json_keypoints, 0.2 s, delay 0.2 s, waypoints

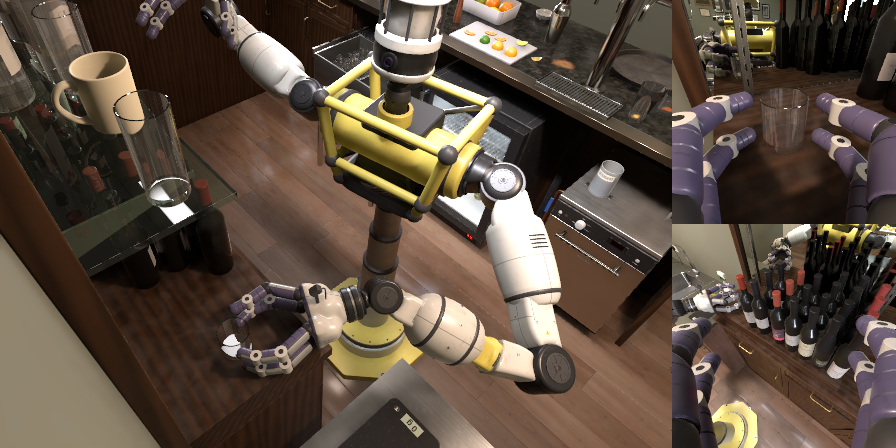R 361 -500 435, 79 36 -50, 41 -91 -2, 202, tips 29 -117 235, 29 116 235, -29 116 235, -29 -116 235. L 805 70 53, 79 -60 -11, -61 -80 0, 90, tips 30 58 234, 29 -57 235, -29 -57 234, -29 58 234. Camera 1143 536 1059, -55 -37 -75, -59 81 3
{"right": {"points": [266.8, -543.6, 494.4, 315.8, -398.9, 436.5, 406.9, -601.0, 432.9], "thumb": [29.5, -116.6, 234.6], "index": [29.5, 116.4, 234.7], "middle": [-29.5, 116.4, 234.7], "ring": [-29.5, -116.4, 234.7]}, "left": {"points": [710.4, 142.3, 65.9, 772.1, 26.4, 53.0, 838.6, 113.6, 53.3], "thumb": [29.5, 57.8, 234.5], "index": [29.5, -57.5, 234.5], "middle": [-29.5, -57.4, 234.3], "ring": [-29.5, 57.6, 234.5]}}

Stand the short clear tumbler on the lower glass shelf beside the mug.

{"right": {"points": [267.0, -543.7, 494.2, 316.0, -398.9, 436.5, 407.1, -601.0, 432.8]}, "left": {"points": [710.4, 142.4, 65.8, 776.0, 31.5, 52.7, 835.0, 109.2, 53.1], "thumb": [29.5, 50.6, 234.5], "index": [29.5, -50.6, 234.6], "middle": [-29.5, -50.6, 234.4], "ring": [-29.5, 50.7, 234.5]}}
